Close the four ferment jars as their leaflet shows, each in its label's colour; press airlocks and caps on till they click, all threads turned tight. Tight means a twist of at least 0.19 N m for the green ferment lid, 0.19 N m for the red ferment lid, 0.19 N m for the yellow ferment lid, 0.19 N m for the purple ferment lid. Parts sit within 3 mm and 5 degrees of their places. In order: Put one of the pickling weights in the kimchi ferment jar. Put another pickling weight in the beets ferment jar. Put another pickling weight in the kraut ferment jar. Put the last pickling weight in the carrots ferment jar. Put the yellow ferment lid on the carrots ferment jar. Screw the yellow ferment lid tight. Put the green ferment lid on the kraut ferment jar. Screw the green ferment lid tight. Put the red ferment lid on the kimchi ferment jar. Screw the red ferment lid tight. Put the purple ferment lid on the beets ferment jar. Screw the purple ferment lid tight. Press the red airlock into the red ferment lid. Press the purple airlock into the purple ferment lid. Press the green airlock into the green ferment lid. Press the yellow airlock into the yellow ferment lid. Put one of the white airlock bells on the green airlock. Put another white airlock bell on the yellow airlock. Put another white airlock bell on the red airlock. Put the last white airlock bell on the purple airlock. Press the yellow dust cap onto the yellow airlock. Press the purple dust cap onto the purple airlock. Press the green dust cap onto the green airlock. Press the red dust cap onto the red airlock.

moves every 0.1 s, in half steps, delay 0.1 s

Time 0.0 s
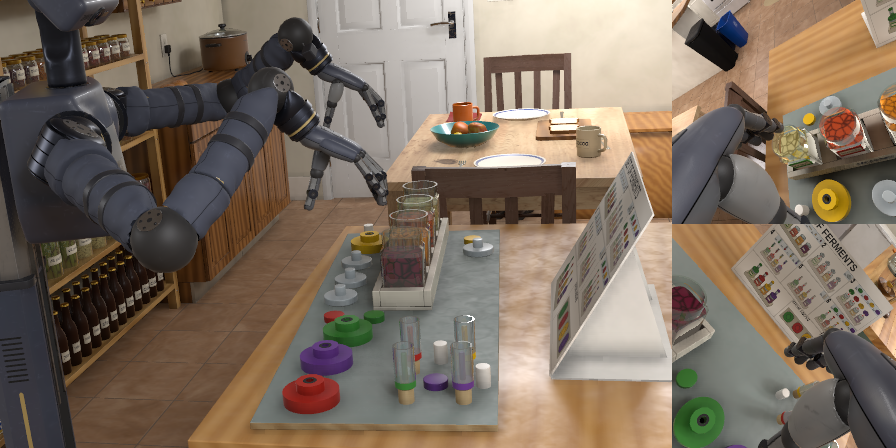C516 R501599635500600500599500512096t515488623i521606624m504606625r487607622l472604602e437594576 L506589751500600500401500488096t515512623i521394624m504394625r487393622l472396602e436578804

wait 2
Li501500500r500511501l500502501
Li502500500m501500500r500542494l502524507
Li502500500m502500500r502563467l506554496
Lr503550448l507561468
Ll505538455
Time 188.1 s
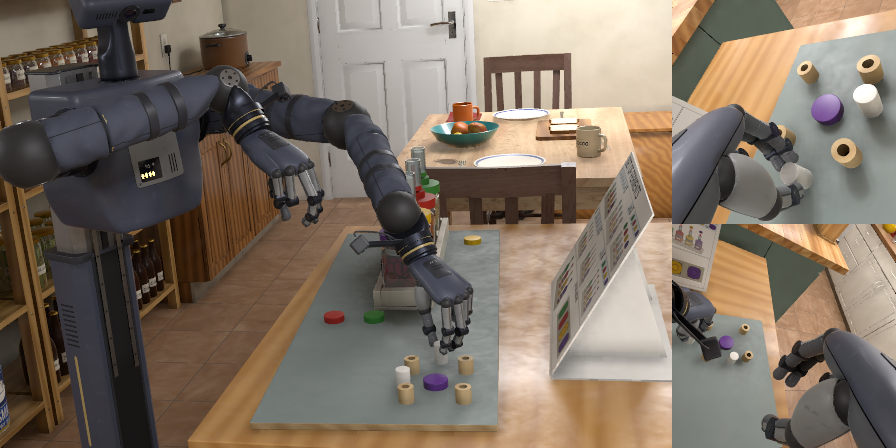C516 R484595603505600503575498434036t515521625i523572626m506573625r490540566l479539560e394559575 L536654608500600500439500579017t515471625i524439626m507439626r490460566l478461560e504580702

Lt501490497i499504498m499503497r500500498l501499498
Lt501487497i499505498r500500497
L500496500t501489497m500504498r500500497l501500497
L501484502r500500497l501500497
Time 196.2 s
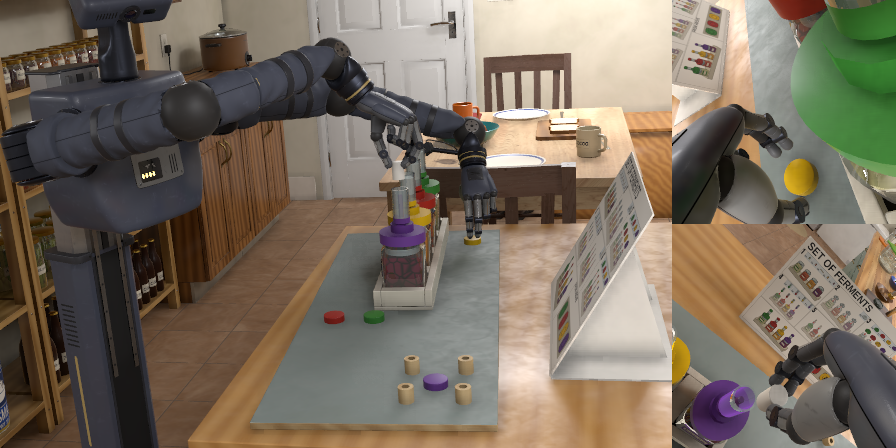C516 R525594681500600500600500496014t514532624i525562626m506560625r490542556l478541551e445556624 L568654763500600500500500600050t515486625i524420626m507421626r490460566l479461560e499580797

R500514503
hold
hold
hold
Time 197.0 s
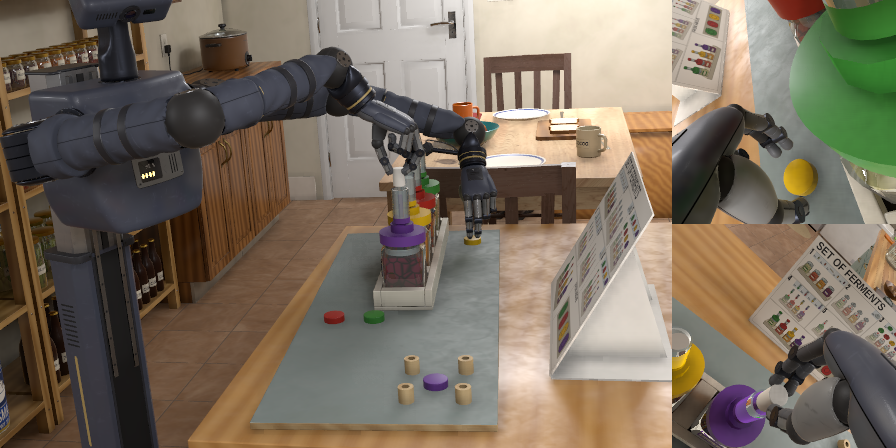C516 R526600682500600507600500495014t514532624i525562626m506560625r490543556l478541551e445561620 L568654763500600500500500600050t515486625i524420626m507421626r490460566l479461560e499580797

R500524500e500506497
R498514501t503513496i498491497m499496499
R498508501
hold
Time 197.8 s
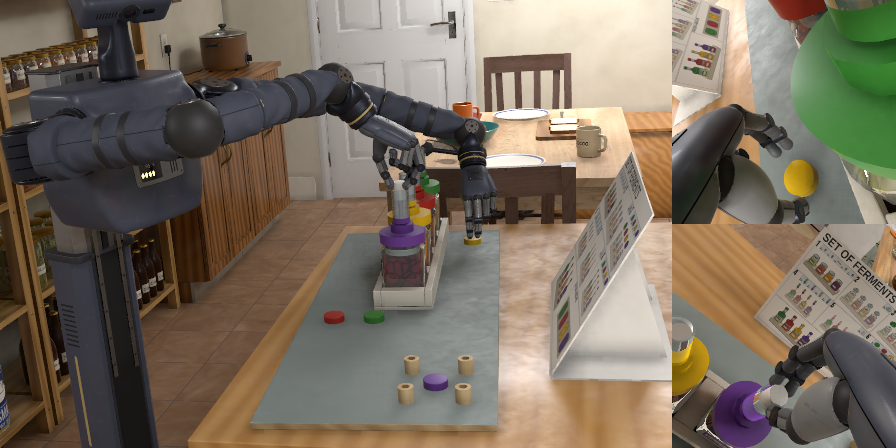C516 R526604682500600508600500496014t515532624i524562626m506560625r490543556l478541551e445562620 L568655763500600500500500600050t515485625i524421626m507421626r490460566l479461560e499580796

R500498500t500499500i500501500m500501500 L499526498t500495500i500506500m500506500
R499496498t500498500i500502500m500502500 L500514500t500495500i500507500m500506500
R498484497t500497500i500503500m500504500 Lt500495500i500507500m500506500
R491472489t500496500i500504500m500505500 Lt500495500i500507500m500506500
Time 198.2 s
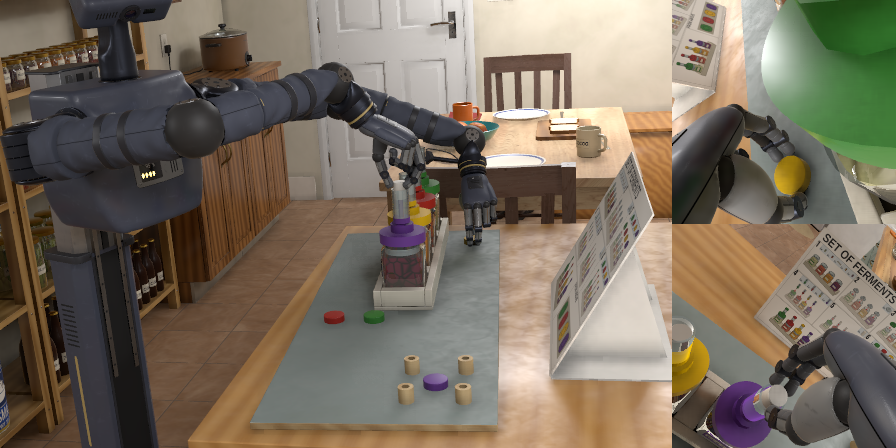C516 R525604682500600508600500496018t515530625i525564626m506562625r490543556l478541551e445562620 L568659763500600500500500600036t515480625i524428626m507429626r490460566l479461560e500582795

R473466463t500494500i499507500m500507500r500499502l500500503 Lt500500499i500505499m500501499
R452464436i499505500r500498506l500499503 Lt501494499m500503499l500500499
R434474414498498501500r500500505l501498506e442484414 Lt501487497i499507498m499505498r500500497l500500497
R424484402497496500500m501502501r500499503l500499503e428490406 L497498500t502482496i499507498m499507498l501500497
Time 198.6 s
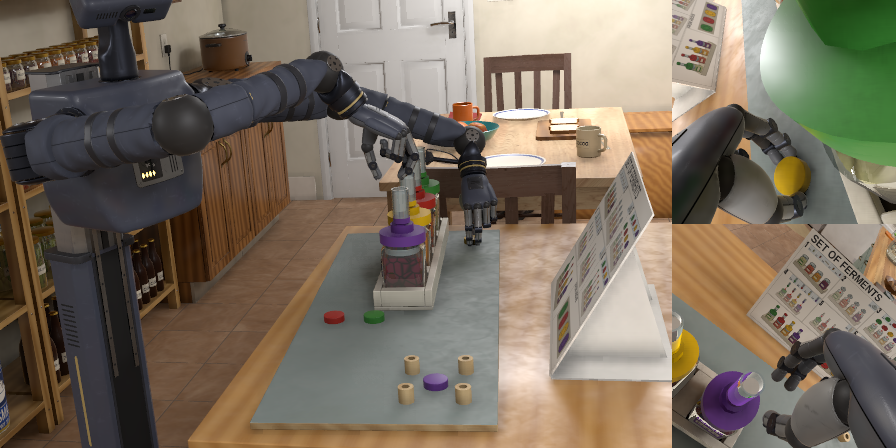C516 R518597672500600508600500496031t515524625i524570626m506569625r490541560l478541554e437558607 L568660763500600500500500600033t515480625i524432626m507431625r490460566l479461560e500582795

R421492397497494500500r500500502e418502407 L500486500i499507498r500500497e498488501
R421496397497494502500r500500502l500500502e413508413 L500466500i499508498m500507498r500500497l501499497
R421500397497496502500r500500502e407510421 L500436500503500500500t501485497
R422502398498496501500r500500502e400512429 L497408500r500500497l500500498
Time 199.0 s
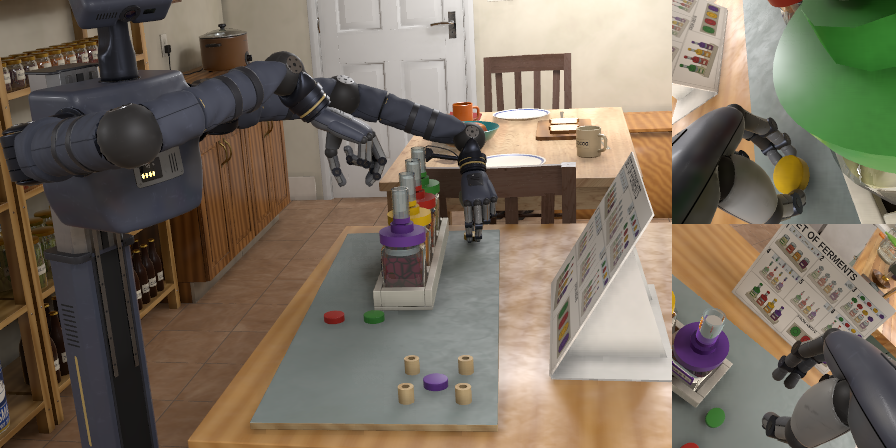C516 R502595650500600505600500499032t515523625i524571626m507571626r490541563l478540557e418559587 L568655763500600500500500600031t515477624i524432626m506431625r490460562l479461556e498578797

R422500398498496501500r500500502l500500501 L495388494506500501500r500499497l500500498
R421500397497496502500r500500502 L493378488510502500500
R421500397497494502500r500499501l501500501 L484378477511502501500r500499498l500499498
R422500398498494501500r500499501 L475382466511502501500
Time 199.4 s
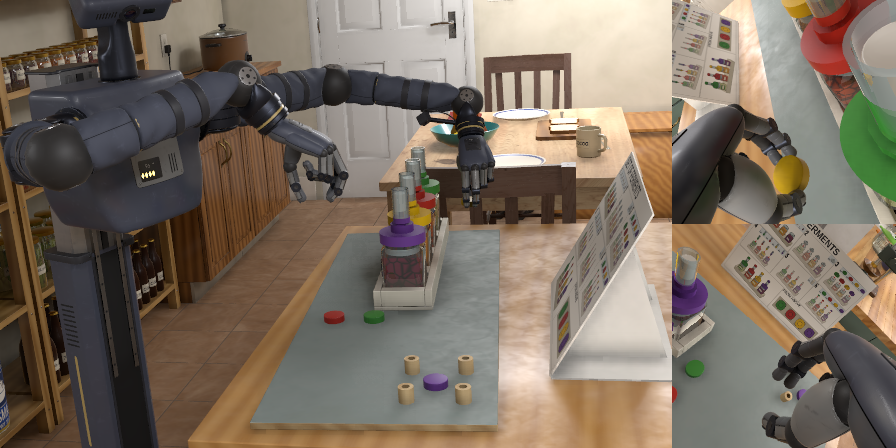C516 R485595627500600504600500502032t515523625i524571626m507571626r490541566l478540559e395564575 L567630761501600505501495600031t515478624i524432626m506431625r490459559l479460553e495572802

R422500398497496500500e386516475 L466390453510502500500r500499498l500499498
R422500398497496500500e386510485 L456400438510502500500
R422498398498496501500 L445418424511502501500
R425498399497496502500 L438436412511502501500r499499499l500499499
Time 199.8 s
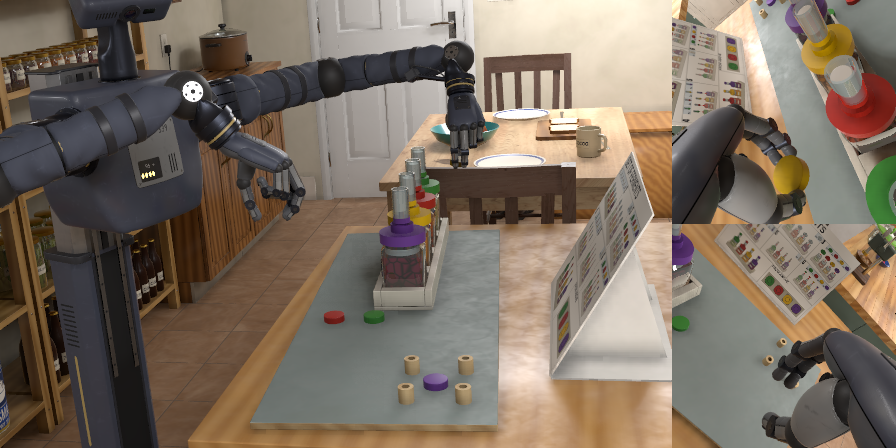C516 R469595605500600502600499506032t515523625i524571626m507571626r490540566l479540559e370567571 L558607750501599513502487599031t515477624i524432626m506431625r490459557l478459551e494569803

R425500399496496501500 L434454404510502500500
R426500400497496500500 L430468399510502500500e517482479
R432500411 L428476399508502501500e522474470
R442500424498498501500 L429484401508500501500
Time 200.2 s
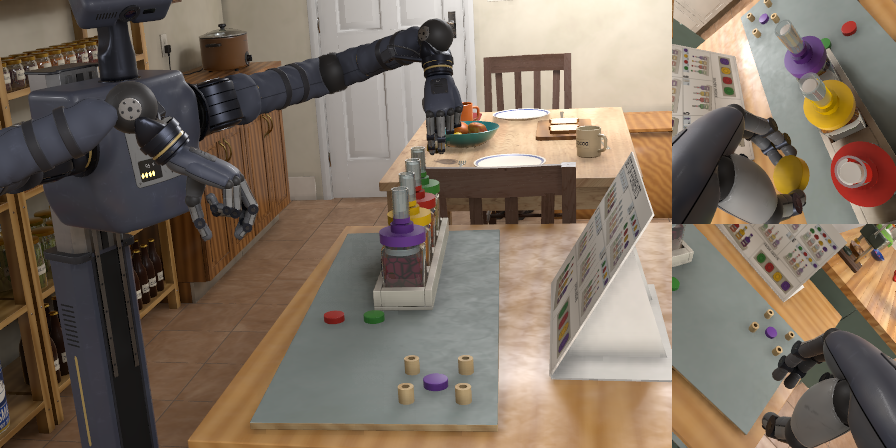C516 R453595583501600500600499509032t515523625i524571626m507571626r490540566l479540559e351570573 L544598729502598522503478598031t515477624i524432626m506431625r490458556l478458551e498565798

R461500447 L436498413507500502500
R478500469 L448512429504500502500
R490500487 L469524458
L488526484
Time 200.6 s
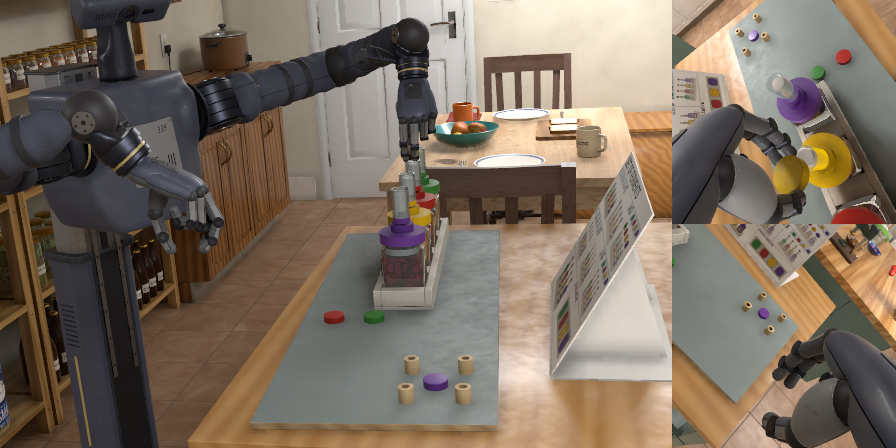C516 R445595573500600500600500509032t515523625i524571626m507571626r490540566l479540559e346571574 L531598712501596526504474596031t515477624i524432626m506431625r490458556l478458551e502563792

L498516497
hold
hold
hold
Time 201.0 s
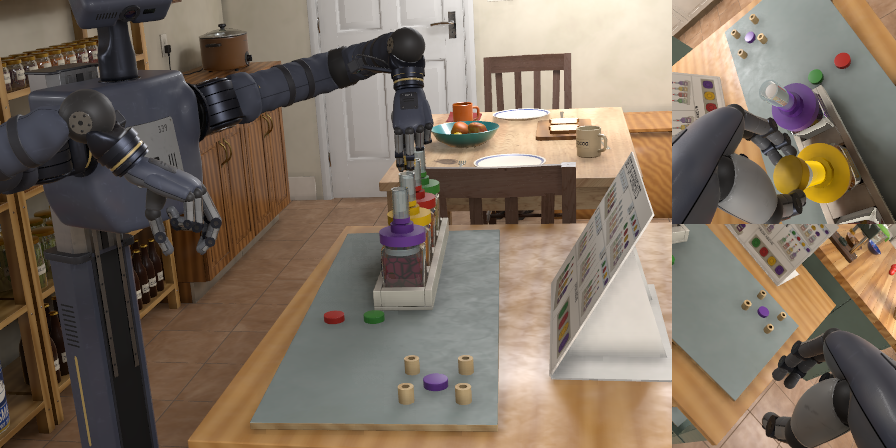C516 R445595573500600500600500509032t515523625i524571626m507571626r490540566l479540559e346571574 L531601711501597526504474597031t515477624i524432626m506431625r490458556l478458551e502563792

R499500498 L499510496497502492500t502477494i498513497m500511496r500499501l501500501
R500500500 L498518497493504488500t503467489i497518494m500516493
L497518500i497518494r500499500
L498512501498502497500t504466488i497519494m500517494
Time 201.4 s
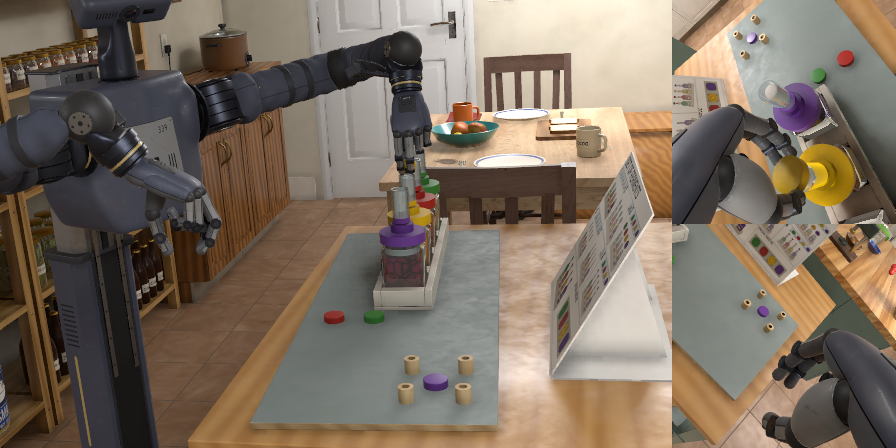C516 R445595573500600500600500509032t515523625i524571626m507571626r490540566l479540559e346571574 L531604710506597523504477597029t514477624i524433625m506432625r490457557l478458551e501565794

L501508504497502500500i497518494l500500499
L502504509493500501500m499516494
L500504510483500501500
L499504511473500501500
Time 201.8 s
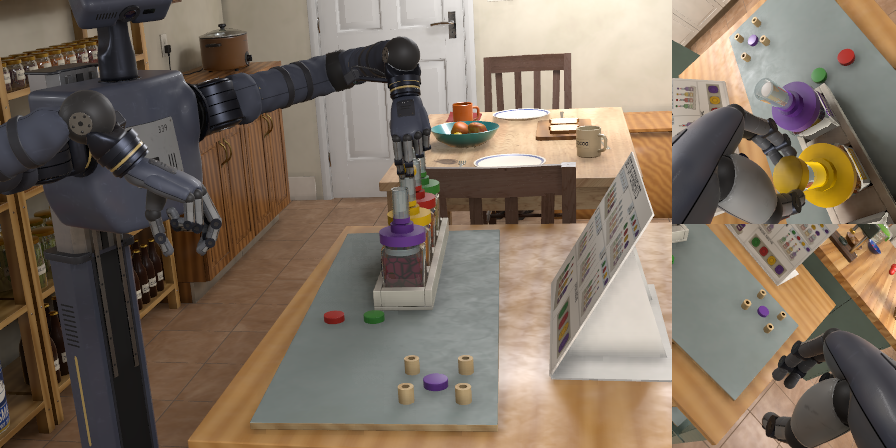C516 R445595572500600500600500509032t515523625i524571626m507571626r490540566l479540559e346571574 L531605711507598519504481598029t514477624i523433625m506432625r490457556l478458551e498567797

L500504510468500502500
L501506507470500501500
L500504503483500501500
L500502500493500501500
